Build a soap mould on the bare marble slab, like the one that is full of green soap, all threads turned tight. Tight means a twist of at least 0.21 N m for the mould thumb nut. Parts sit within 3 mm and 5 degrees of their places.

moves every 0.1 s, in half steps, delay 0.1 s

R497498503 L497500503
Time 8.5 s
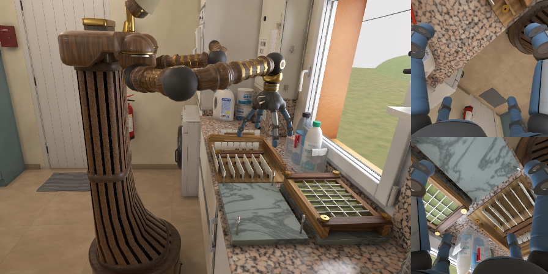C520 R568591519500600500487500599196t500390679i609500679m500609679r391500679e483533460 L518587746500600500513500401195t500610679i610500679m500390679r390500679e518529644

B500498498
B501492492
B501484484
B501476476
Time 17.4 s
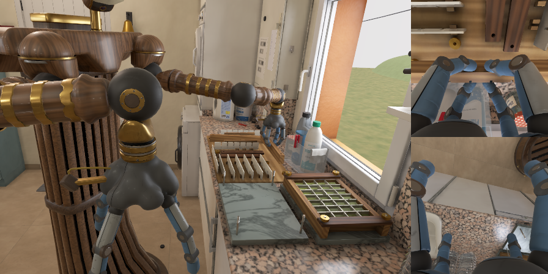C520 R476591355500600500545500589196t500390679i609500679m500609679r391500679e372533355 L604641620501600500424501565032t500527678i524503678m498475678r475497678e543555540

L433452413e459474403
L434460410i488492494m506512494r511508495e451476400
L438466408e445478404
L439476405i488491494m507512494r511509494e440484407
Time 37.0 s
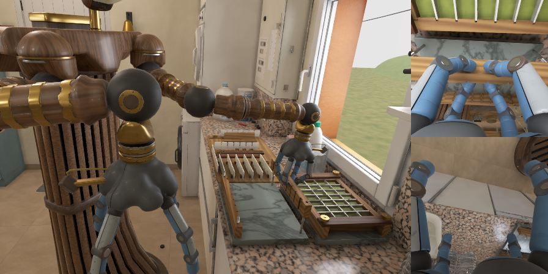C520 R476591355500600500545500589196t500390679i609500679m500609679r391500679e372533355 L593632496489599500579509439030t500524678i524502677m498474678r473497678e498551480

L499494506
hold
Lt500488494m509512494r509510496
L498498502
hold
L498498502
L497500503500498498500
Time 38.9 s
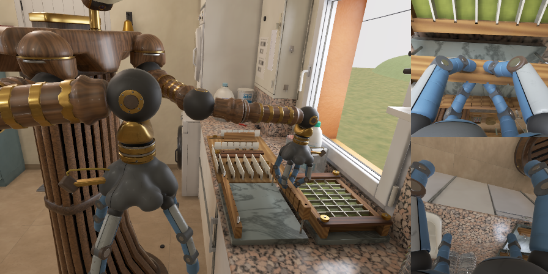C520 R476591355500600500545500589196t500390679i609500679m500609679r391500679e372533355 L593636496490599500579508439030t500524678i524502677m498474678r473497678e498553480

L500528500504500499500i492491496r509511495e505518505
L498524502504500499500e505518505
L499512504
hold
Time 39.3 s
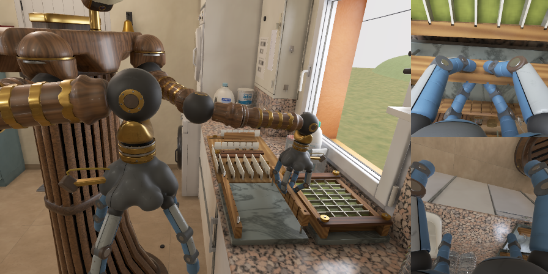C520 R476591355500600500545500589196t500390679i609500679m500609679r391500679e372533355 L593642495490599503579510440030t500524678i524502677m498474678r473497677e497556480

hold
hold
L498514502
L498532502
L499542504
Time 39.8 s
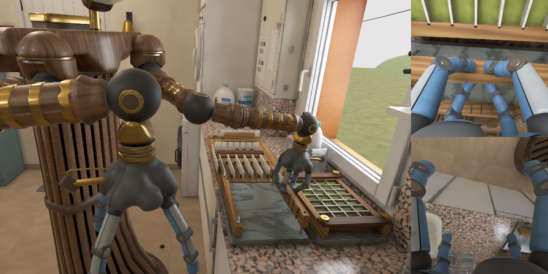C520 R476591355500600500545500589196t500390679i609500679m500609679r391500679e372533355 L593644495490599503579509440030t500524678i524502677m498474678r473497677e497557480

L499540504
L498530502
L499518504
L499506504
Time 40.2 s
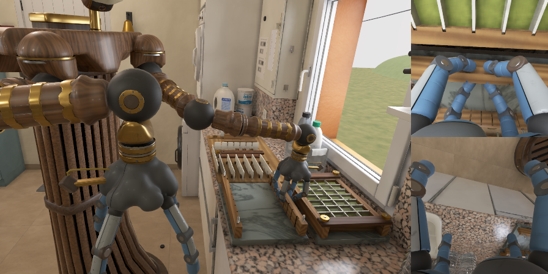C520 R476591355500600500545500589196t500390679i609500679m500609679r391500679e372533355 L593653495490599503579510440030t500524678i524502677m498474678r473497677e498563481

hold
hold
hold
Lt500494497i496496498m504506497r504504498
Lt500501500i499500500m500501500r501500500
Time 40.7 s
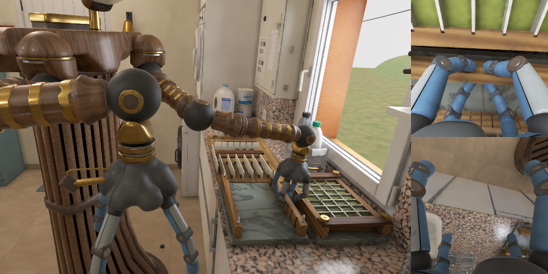C520 R476591355500600500545500589196t500390679i609500679m500609679r391500679e372533355 L593654496490599503579509440030t500524678i524502677m498474678r473497677e498563481

Li501500500m500499500r499500500
L498494502t500502500i502500500m501499500r499501500
L500484502t500502500i503499500m501498500r498501500e507488503
L500472502t500503500i503499500m501497500r497501500
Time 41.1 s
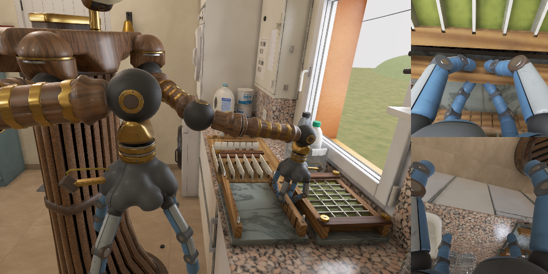C520 R476591355500600500545500589196t500390679i609500679m500609679r391500679e372533355 L593653496490599503579510440034t500526678i526503677m497472679r471496678e498563481

L498464502t500507500i507498501m502494500r493503500
L498466502m502494500r492504500
L498480502i505498501m502496500r496503500
Li503499501r500501501
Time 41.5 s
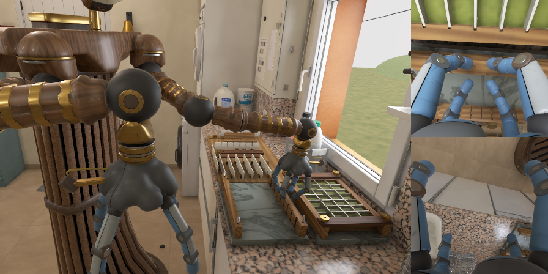C520 R476591355500600500545500589196t500390679i609500679m500609679r391500679e372533355 L593646496491600503579509440047t500533678i532501678m499467678r464499678e498559481

Lt500501501
hold
L497498507500502500500t500498500i498500500m500502500r502500500
L493488522500506500500t500495500i496500500m500504500r505500500
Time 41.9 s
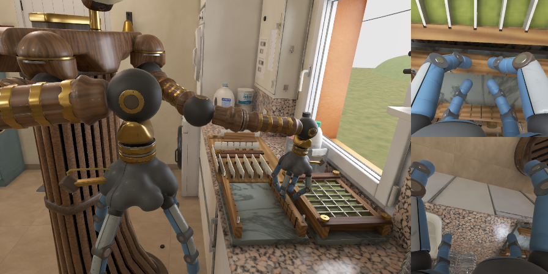C520 R476591355500600500545500589196t500390679i609500679m500609679r391500679e372533355 L593646496490599503579510440049t500534679i534500679m500466678r465500679e498559481

L487478544500510500500t500496500
L482472574500514498500t500498499i498500499m500502499r503500499e502486498
L477470598500520498500t500495498i492500497m500507497r507500497
L476472610500526498500t500498500i499500500m500501500r502500500
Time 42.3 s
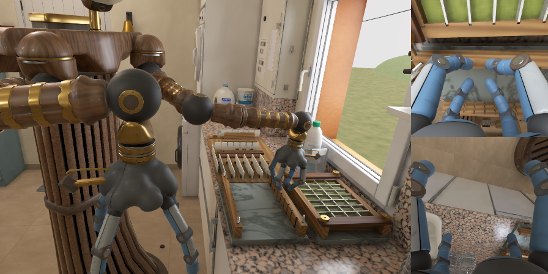C520 R476591355500600500545500589196t500390679i609500679m500609679r391500679e372533355 L591642507492600503573509433040t500530678i530500678m500470678r470500678e497557479

L475474616500528500500t500496499i494500498m500506498r506500498e514496509
L476476618500528500500t500494497i491500496m500509496r509500496e519494512
L475478616500528500500t500503501i503500502m500498502r498500502e524496515
L475480616500530500500m500495503r495500503e527500519
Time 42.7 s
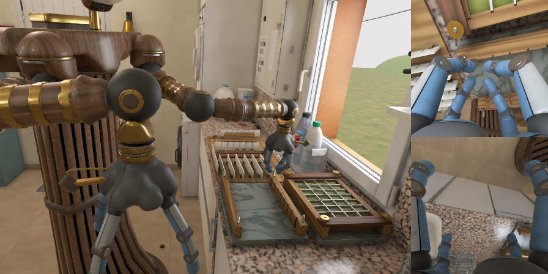C520 R476591355500600500545500589196t500390679i609500679m500609679r391500679e372533355 L586636532494600504558507419026t500523676i522500675m500477675r478500675e498555480

L477480616500532500500e532502523
L477482616500534500500e537500528
L478484618500536500500e540502532
L482486619500538498500e546504539
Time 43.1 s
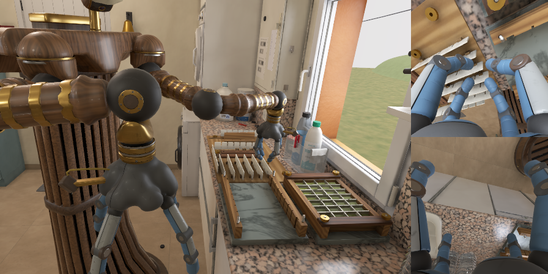C520 R476591355500600500545500589196t500390679i609500679m500609679r391500679e372533355 L581632557496600505536506407039t500530679i529500679m500471679r471500679e505554485

L482490619498542498500e549508544
L482494619498548498500e553508552
L486496618498554498500e557504559
L490502617498560498500e558508567
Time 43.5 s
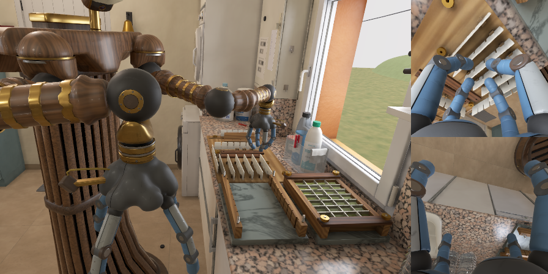C520 R476591355500600500545500589196t500390679i609500679m500609679r391500679e372533355 L578630582499600504502504400039t500530679i530500679m500471679r471500679e516555495

L489506615498566500500e558512573
L490506617498566500500e558512581
L488506618496562501500e555516586
L486506620498544500500e552512593
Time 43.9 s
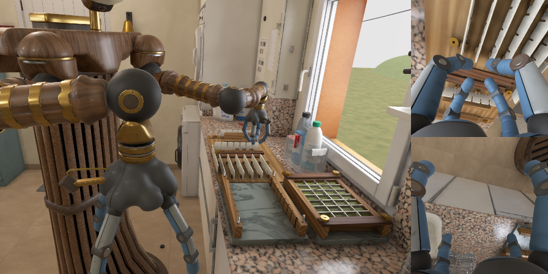C520 R476591355500600500545500589196t500390679i609500679m500609679r391500679e372534355 L576631607500600501456501410039t500530679i530500679m500471679r471500679e529556511

L486506620500522498500
L488504618500510498500
L488502618500506500500e537508598
L488504620e533502601
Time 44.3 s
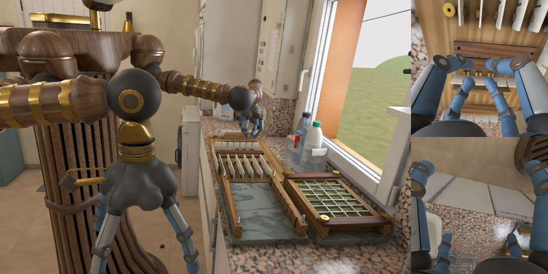C520 R476591355500600500545500589196t500390679i609500679m500609679r391500679e372533355 L574633633500600500441500419039t500530679i530500679m500471679r471500679e540558532

L488504620e527502602
L488504618502502498500
L488504618
L488506618e508508609
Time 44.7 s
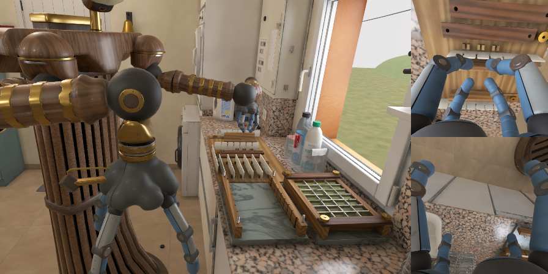C520 R476591355500600500545500589196t500390679i609500679m500609679r391500679e372534355 L572634659500600500440500420039t500530679i530500679m500471679r471500679e547558556

L488504618500502500500e503502610
L488504618e498498607
L488506618e491500607
L489506613
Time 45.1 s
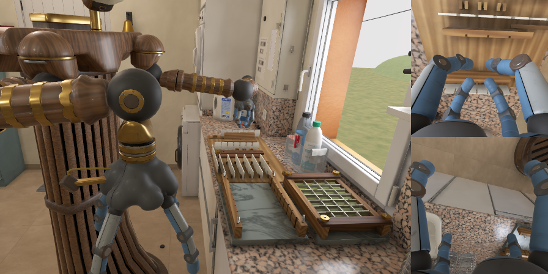C520 R476591355500600500545500589196t500390679i609500679m500609679r391500679e372534355 L570635685499600499439499421039t500530679i530500679m500471679r471500679e548559581

L490506607
L490510584
L494508557
L498504527
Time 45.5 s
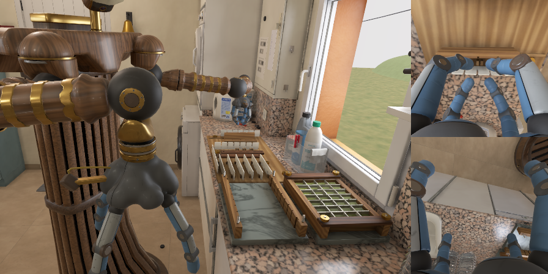C520 R476591356500600500545500589196t500390679i609500679m500609679r391500679e372534355 L568637706499600499439498421039t500530679i530500679m500471679r471500679e544560604

L499498506
hold
hold
hold
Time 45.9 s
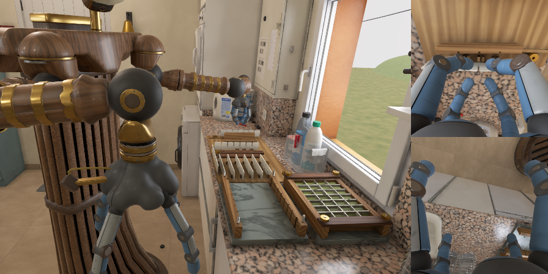C520 R476591355500600500545500589196t500390679i609500679m500609679r391500679e372534355 L568638708499600500439499421039t500530679i530500679m500471679r471500679e543561608

hold
hold
L498498498
L497498497
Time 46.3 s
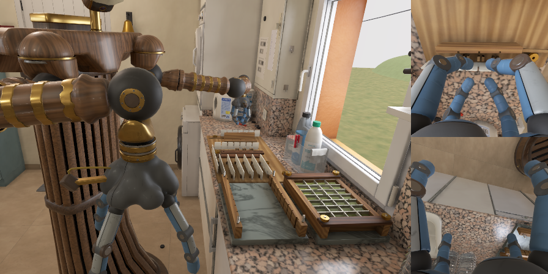C520 R476591356500600500545500589196t500390679i609500679m500609679r391500679e372534355 L568638708500600500439500421039t500530679i530500679m500471679r471500679e543561608

hold
hold
L496498501
L497506495e502498491
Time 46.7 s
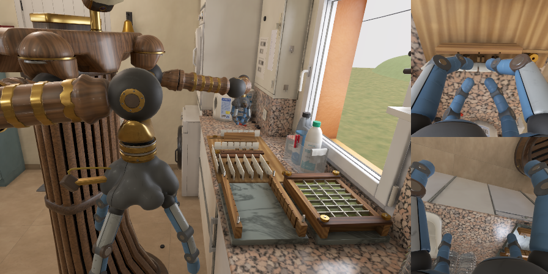C520 R476591355500600500545500589196t500390679i609500679m500609679r391500679e372534355 L568638707500600500439500421039t500530679i530500679m500471679r471500679e543561607

L500522482
L502540473
L502560475
L500564484
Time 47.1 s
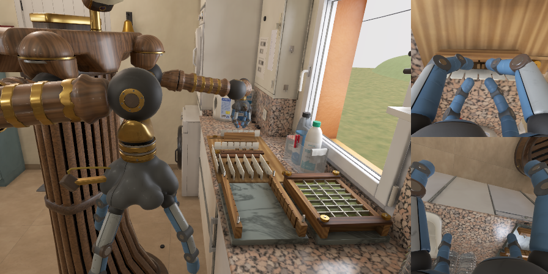C520 R476591355500600500545500589196t500390679i609500679m500609679r391500679e372534355 L569644703500600500439500421039t500530679i530500679m500471679r471500679e543563604

L498552492e496524493
L496538499
L496528501
L496520501
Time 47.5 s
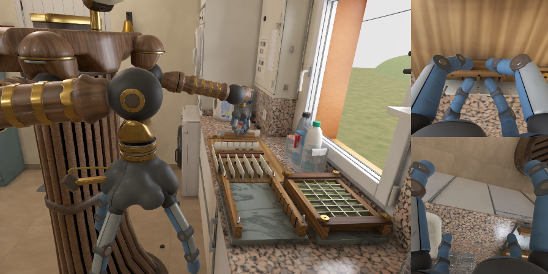C520 R476591355500600500545500589196t500390679i609500679m500609679r391500679e372534355 L569656702499600500439499421039t500530679i530500679m500471679r471500679e543569603

L498510498
hold
hold
hold
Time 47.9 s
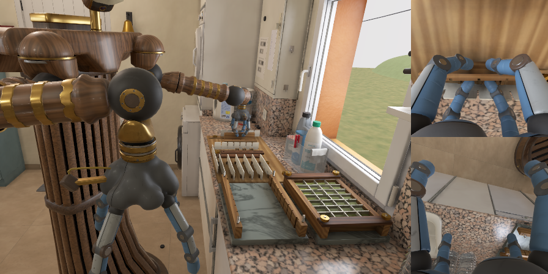C520 R476591355500600500545500589196t500390679i609500679m500609679r391500679e372534355 L569658702500600500439500421039t500530679i530500679m500471679r471500679e542571603

Lt500495500i494500500m500505500r505500500
hold
Lt500495500i494500500m500505500r505500500
Lt500494500i494500499m500505500r506500500
Li494500499m500505500r505500500
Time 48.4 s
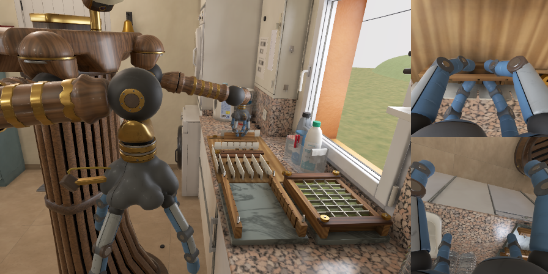C520 R476591355500600500545500589196t500390679i609500679m500609679r391500679e372534355 L569658702500600500439500421030t500525679i525500679m500475679r476500679e542571603

Lt500500499i498499500m500501500r503500500
Lt500497498i495499498m501505497r505501497
Lt500493496i491499495m501509494r509501494
L498490500m501509495
L498470498r508502496
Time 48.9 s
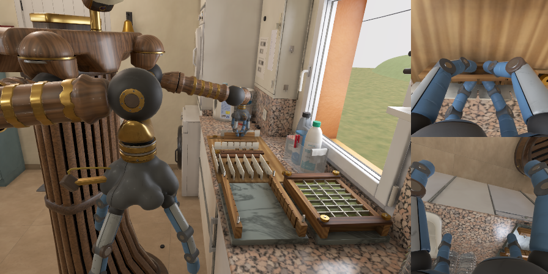C520 R476591355500600500545500589196t500390679i609500679m500609679r391500679e372534355 L569658702500600500439500421025t500523679i521501679m499478678r479499679e542571603

L498454480m503506497r507503497
L496444446i493497496r506504497e521472432
L495444413e525472404
L494448395e521476386
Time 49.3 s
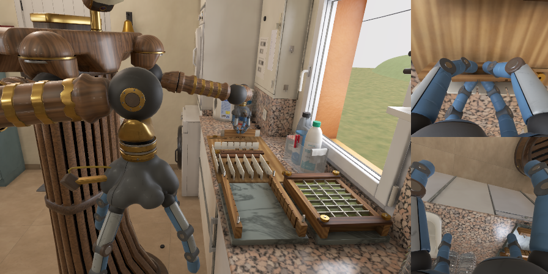C520 R476591356500600500545500589196t500390679i609500679m500609679r391500679e372534355 L568650697500600500439500421023t500522678i520502678m499479678r480498678e545567596

L493456387e514482380
L494460384i493496497r507505497e506486382
L492462385e500484381
L493466387e494482382
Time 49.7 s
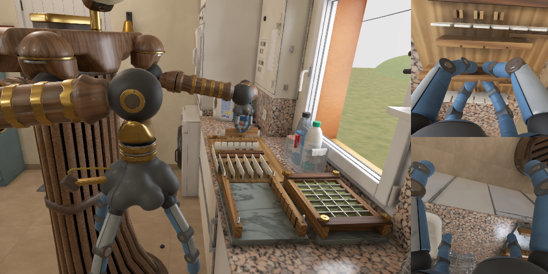C520 R476591355500600500545500589196t500390679i609500679m500609679r391500679e372533355 L567640673501600501439501421023t500522678i520502678m499479678r480498678e548562571

L494468384m504506497r507506496e486488386
L496466384e480484388
L494468384e475482389
L494472384i493495496r506507497e466488389
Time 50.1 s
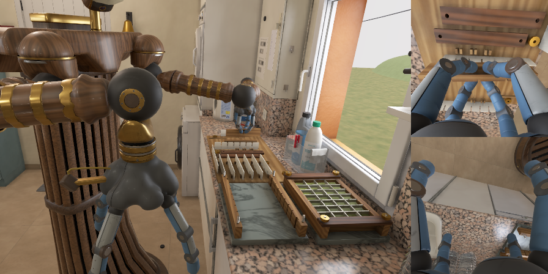C520 R476591355500600500545500589196t500390679i609500679m500609679r391500679e372533355 L566633648501600501439501421023t500522678i520501678m499479678r480498678e545558546

L496472384e461486392
L496474382e456482395
L494476382e447488393
L496478384i493495497m505506497e442488398
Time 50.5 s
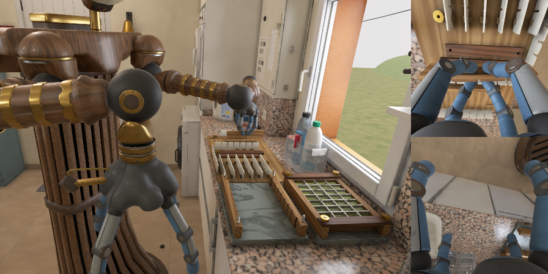C520 R476591355500600500545500589196t500390679i609500679m500609679r391500679e372534355 L565627622500600500439501421023t500522678i520501678m499479678r480498678e536555523

L498482384e437490404
L498486384e434488410
L498490385e429492414
L500496385e426494420
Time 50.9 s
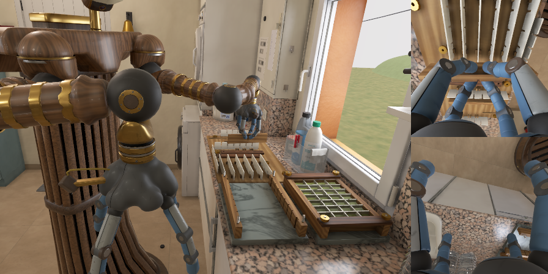C520 R476591355500600500545500589196t500390679i609500679m500609679r391500679e372534355 L565623596500600501439501421023t500522678i520501678m499479678r480498678e522552501

L502500385498502500500e424498427
L502502385e423498433
L504502384e423498440
L504502384e424496446
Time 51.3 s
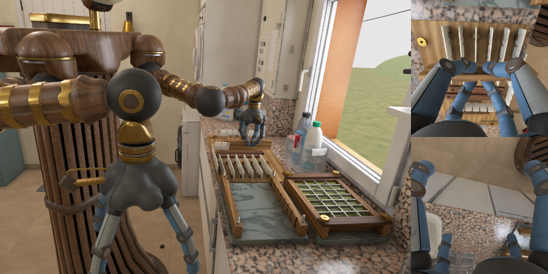C520 R476591355500600500545500589196t500390679i609500679m500609679r391500679e372533355 L565623570500600500438500421023t500522678i520501678m499479678r480498678e505552485

L502502385500502500500e426498453
L500506385e424500456
L500506385e430502465
L500510385e438500471
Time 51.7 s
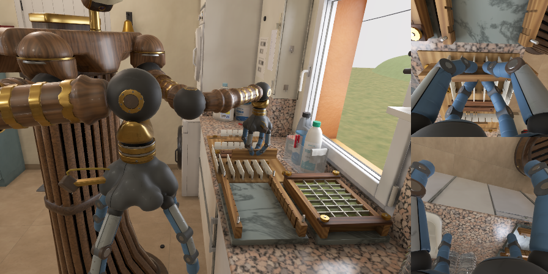C520 R476591355500600500545500589196t500390679i609500679m500609679r391500679e372533355 L565624544500600501438501422023t500522678i520501678m499479678r480498678e488551474

L502510385498502500500
L500512385
L502510385e451502482
L500514385e456502485
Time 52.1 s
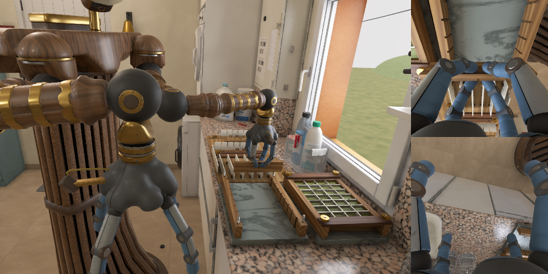C520 R476591355500600500545500589196t500390679i609500679m500609679r391500679e372533355 L566626518499600501437501422023t500522678i520501678m499479678r479499678e474552468

L500514385498502498500e465504490
L500514385e467508491
L500514385e474506494
L501516387e483504496
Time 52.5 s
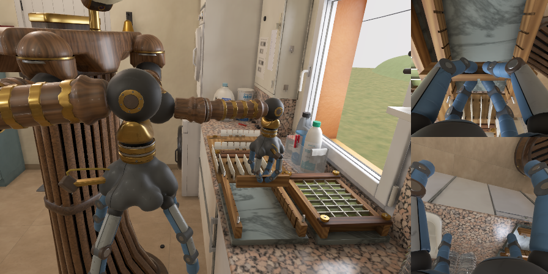C520 R476591355500600500545500589196t500390679i609500679m500609679r391500679e372533355 L566630491500600501437501423023t500522678i520501678m499479678r479499678e465553465

L503518388e496506499
L502520391e498512500
L500522410498502498500e502512502
L499526443
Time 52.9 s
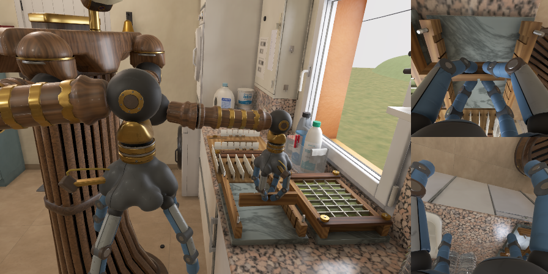C520 R476591355500600500545500589196t500390679i609500679m500609679r391500679e372533355 L566634466500600501437501423023t500522678i520501678m499479678r479499678e462554465

L500522473
L501510496
L501500504
hold
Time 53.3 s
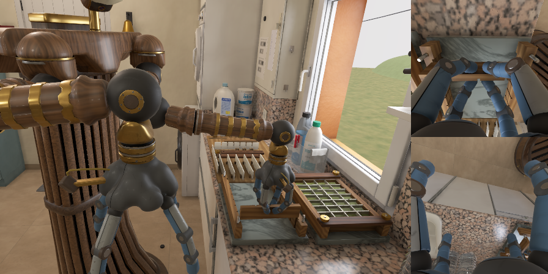C520 R476591355500600500545500589196t500390679i609500679m500609679r391500679e372533355 L566639457500600501436501423023t500522678i520501678m499479678r479499678e462557465

L499498504498500500500
L498498502i493494496m506506497
L498498500496502501500t499494496
L498498500497504503500
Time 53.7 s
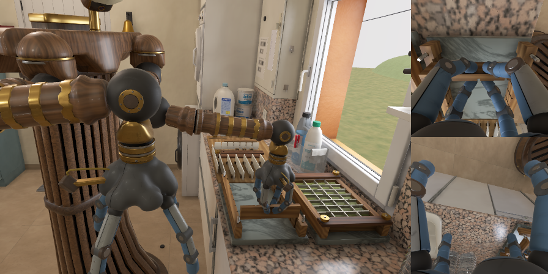C520 R476591355500600500545500589196t500390679i609500679m500609679r391500679e372533355 L566639457500600500436500423023t500522678i520501678m499479678r479499678e462557465

L498500502
hold
L498500502
L498502502
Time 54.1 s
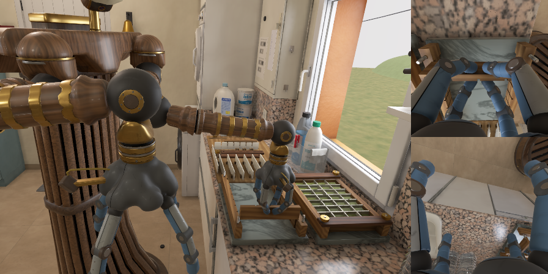C520 R476591355500600500545500589196t500390679i609500679m500609679r391500679e372533355 L566640457498600499435498424023t500521678i520501678m499479678r479499678e463556465

L498506502
L499510504
L499514504
L499520504
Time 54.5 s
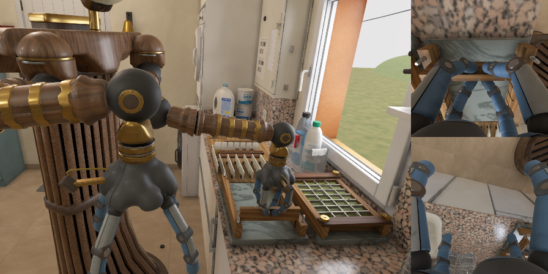C520 R476591355500600500545500589196t500390679i609500679m500609679r391500679e372533355 L566641457498600499435498424023t500521678i520501678m499479678r479499678e463557465

L498528502
L498534502
L498538502t499494498r507506497e512518506
L498532502
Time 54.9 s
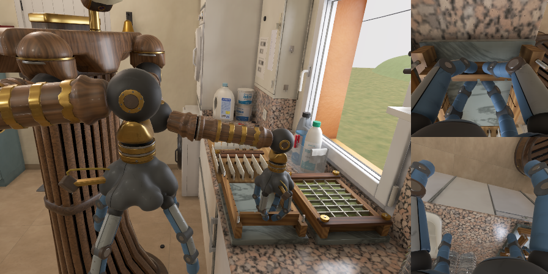C520 R476591355500600500545500589196t500390679i609500679m500609679r391500679e372533355 L566647457498600499435498424023t500521678i520501678m499479678r479499678e464561466

L498520502
L499512504
hold
hold
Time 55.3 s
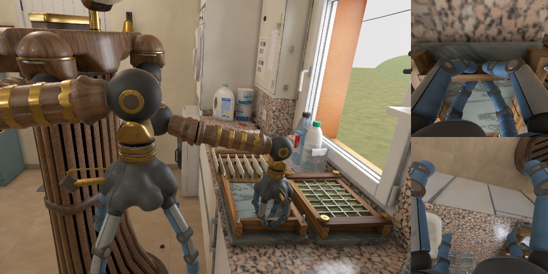C520 R476591355500600500545500589196t500390679i609500679m500609679r391500679e372533355 L566653457498600499435498424023t500521678i520501678m499479678r479499678e464564466

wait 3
L499498506
hold
hold
L499500504t499495498i495496498m504505498r506504497
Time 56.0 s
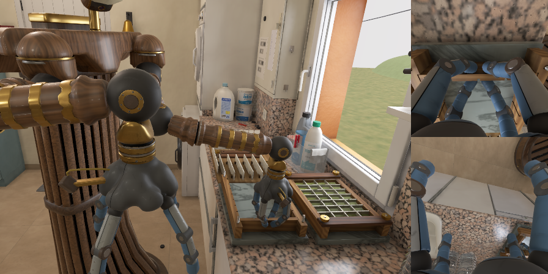C520 R476591355500600500545500589196t500390679i609500679m500609679r391500679e372533355 L566653457498600499435498424023t500521678i520501678m499479678r479499678e464564466

L499498504t500498499i498498499m502502499r502502499
Lt500501500i501500500m500499500r499500500
Lt500501500i501500500
Lt500502500i502499500m501498500r498500500
Lt500502500i502499500m501497500r497501500
Lt500505499i506499500m501494500r494501500
Lt500506500i507498500m501494501r494501501
